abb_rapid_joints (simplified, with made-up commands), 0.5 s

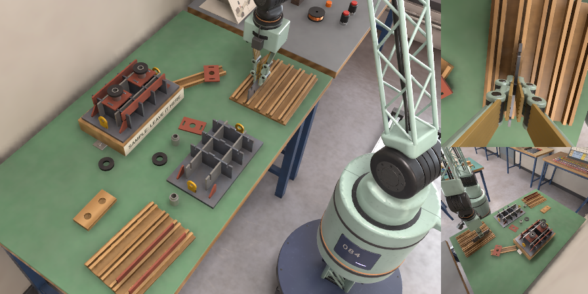R joints 111 25 127 0 28 69, -175 -539 887, 0 0 -100, -2 100 0, 5. Torso joints 21. Base. Camera 878 -60 2001, -52 -31 -80, -54 84 3
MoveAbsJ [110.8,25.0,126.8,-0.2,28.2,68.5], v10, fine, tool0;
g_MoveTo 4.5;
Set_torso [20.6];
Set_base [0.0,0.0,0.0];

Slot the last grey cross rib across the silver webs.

MoveAbsJ [110.5,23.3,126.4,-0.2,30.1,68.5], v20, fine, tool0;
g_MoveTo 0.0;
Set_base [0.1,0.0,0.0];
